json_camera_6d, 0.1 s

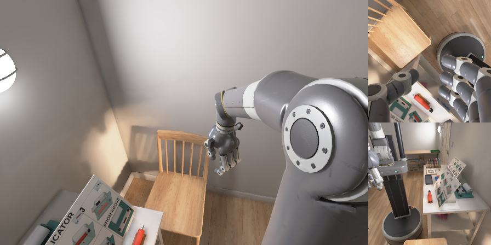R 137 155 726, 0 77 64, 57 53 -63, 36, tips 0 -31 176, 30 28 178, 0 28 178, -30 28 178. Base. Camera 937, 0 -77 -64
{"arm": {"position": [0.137, 0.155, 0.726], "rotation": [0.819, -0.366, 0.443, 0.574, 0.526, -0.627], "gripper": 0.036, "thumb": [0.000, -0.031, 0.176], "index": [0.030, 0.028, 0.178], "middle": [0.000, 0.028, 0.178], "ring": [-0.030, 0.028, 0.178]}, "base": [0.000, 0.000, 0.000]}

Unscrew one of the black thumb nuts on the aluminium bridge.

{"arm": {"position": [0.136, 0.154, 0.726], "rotation": [0.819, -0.366, 0.442, 0.574, 0.526, -0.628], "gripper": 0.036, "thumb": [0.000, -0.030, 0.176], "index": [0.030, 0.029, 0.178], "middle": [0.000, 0.029, 0.178], "ring": [-0.030, 0.029, 0.178]}, "base": [0.014, 0.001, 0.113]}
